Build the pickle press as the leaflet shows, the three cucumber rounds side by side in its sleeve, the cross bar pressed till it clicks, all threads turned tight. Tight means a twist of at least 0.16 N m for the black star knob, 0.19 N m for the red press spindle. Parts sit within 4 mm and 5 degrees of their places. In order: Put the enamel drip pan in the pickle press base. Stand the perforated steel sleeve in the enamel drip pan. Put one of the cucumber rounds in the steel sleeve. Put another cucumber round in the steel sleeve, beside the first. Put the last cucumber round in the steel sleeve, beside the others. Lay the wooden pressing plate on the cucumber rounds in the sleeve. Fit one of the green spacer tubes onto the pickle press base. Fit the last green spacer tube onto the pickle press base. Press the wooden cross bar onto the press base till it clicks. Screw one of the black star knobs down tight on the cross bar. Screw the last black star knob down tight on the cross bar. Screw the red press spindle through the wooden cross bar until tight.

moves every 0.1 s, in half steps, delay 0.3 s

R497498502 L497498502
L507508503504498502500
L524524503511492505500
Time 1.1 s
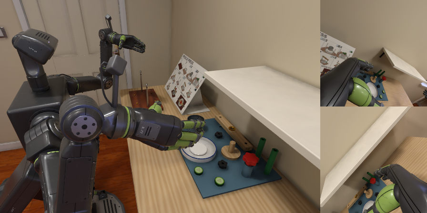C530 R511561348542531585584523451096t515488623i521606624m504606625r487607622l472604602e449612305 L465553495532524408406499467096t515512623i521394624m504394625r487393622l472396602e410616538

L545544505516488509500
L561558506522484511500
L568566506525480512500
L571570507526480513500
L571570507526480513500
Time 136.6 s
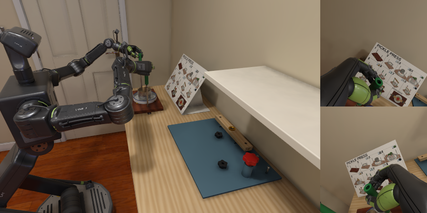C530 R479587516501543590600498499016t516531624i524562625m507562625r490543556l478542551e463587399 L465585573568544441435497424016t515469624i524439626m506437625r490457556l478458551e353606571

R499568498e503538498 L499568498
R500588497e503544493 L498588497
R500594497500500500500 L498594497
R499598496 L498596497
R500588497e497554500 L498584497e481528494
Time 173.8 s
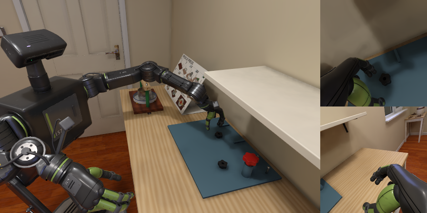C530 R475604330564565541554500416052t515513624i524580625m506581625r490540566l479539559e367588291 L568640445503600494412500452060t515491624i524416626m507416626r490460566l479461560e486585486

L500496503500500497500
hold
R500500500 L498500501t500494500i500505500m500506500
R500512500 L500512500500498500500
R500522500 L500522500i500505500m500506500
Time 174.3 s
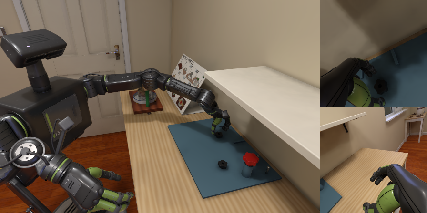C530 R475604330564565541554500416052t515513624i524580625m506581625r490540566l479539559e367588291 L574645444500600500412500452060t515491624i524416626m507416626r490460566l479461560e488589475

R499514498 L497524500t500496500i500505500m500506499
L498520501499498498500t500496500i500505500m500506499
R498498501 L498510504t500496500i500505500m500506500
L497500502500500500500t500496500i500506500m500505500
Lt500496500i500506500m500505500
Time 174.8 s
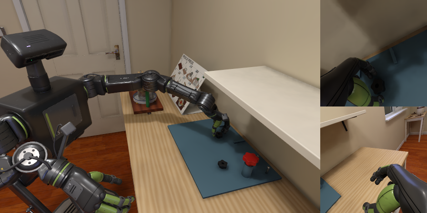C530 R476607330564565541554500416052t515513624i524580625m506581625r490540566l479539559e367589291 L574649444500600500413500451047t515485624i524422626m507423626r490460566l479461560e488591475

Lt500496500i500506500m500505500
L498498501t500495500i500506500m500505500
Lt500499500i500501500m500501500
Lt500493499i499503499m500502499r500500499l500499499
Lt501487497i499505498m499504498r500500497l500500497
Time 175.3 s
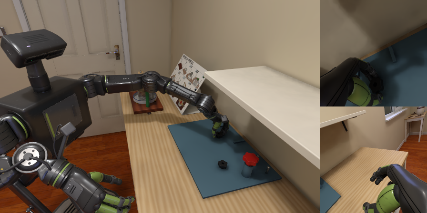C530 R476607330564565541554500416052t515513624i524580625m506581625r490540566l479539559e367589291 L574650444500600500413500451034t515480625i524430626m507431625r490460566l479461560e488592475

Lt501484496i499507498m499506497l501500497
L498494501r500500497l501500497
L498476501t501485497i499509498m500507498r500500497l501499497e498484497
L492454503e496468505
L470440513500506500500r500500497l500500498e492458545
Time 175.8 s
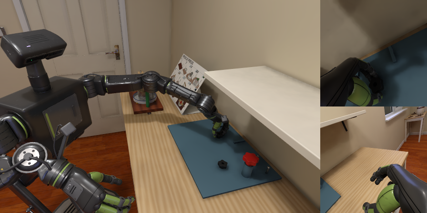C530 R476607330564565541554500416052t515513624i524580625m506581625r490540566l479539559e367589291 L574650444500600500413500451031t515478624i524431625m506433625r491460563l479461557e488592475

L447438525500510500500r500500497l500500498
L428444533500514500500
L418448536498518501500
L418442536498522501500t500485497r499499498l500499498
L424434531500524503500
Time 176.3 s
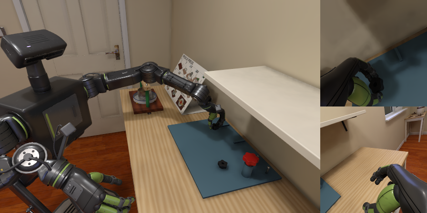C530 R476607330564565541554500416052t515513624i524580625m506581625r490540566l479539559e367589291 L566638447501600500410501456031t515478624i524432625m506433625r491460559l479460553e486583484

L439426525501528502500e463476562
L454420518501530502500e466476548
L472432509500526503500t501485497r500498499l500499499e476486532
L486448505498520501500e487490516
L495472503500510500500
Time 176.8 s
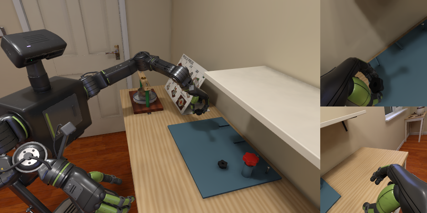C530 R476607330564565541554500416052t515513624i524580625m506581625r490540566l479539559e367589291 L547620455501600500403501477031t515478624i524432625m506433625r490459557l479459551e476576509

hold
hold
hold
R497498502502500499500 B500500501
B500501507
B499503518
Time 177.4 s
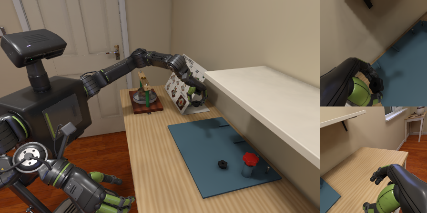C530 R476607330564565541554500416052t515513624i524580625m506581625r490540566l479539559e367589291 L544612456500600500401500489031t515478624i524432625m506433625r490458556l478458551e472573514

R498496501 B499504532
B498506544
B498507554
B498509563
B498509569
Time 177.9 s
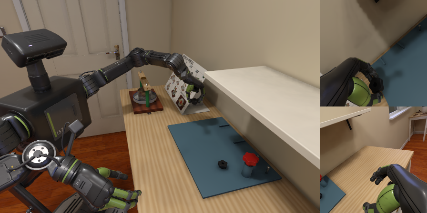C530 R481607336562564545558500419052t515513624i524580625m506581625r490540566l479539559e374589292 L542611466500600500401500483031t515478624i524432625m506433625r490458556l478458551e468573519

B497510572
B497510574
B497510573
B497509569
B497508563
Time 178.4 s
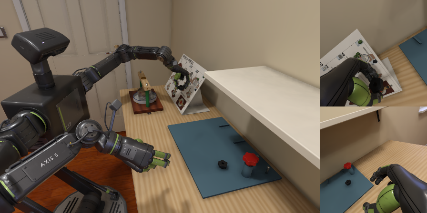C530 R499607368550564558576500435052t515513624i524580625m506581625r490540566l479539559e406589299 L528612509500600500408500460031t515478624i524432625m506433625r490458556l478458551e442573543

B498507556
B498506546
B499505533
B499503521
B500501509
